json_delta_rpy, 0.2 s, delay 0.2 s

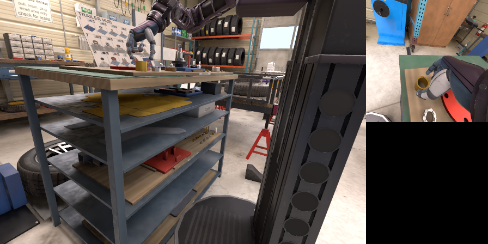R 379 75 916, -20 28 -94, 81 58 0, 28, tips 12 11 104, 12 67 105, 5 36 62, -9 34 56, -18 33 50. Base. Camera 86 562 891, 28 -91 -30, -95 -31 5

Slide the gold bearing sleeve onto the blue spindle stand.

{"arm": {"grip": 0.36}}
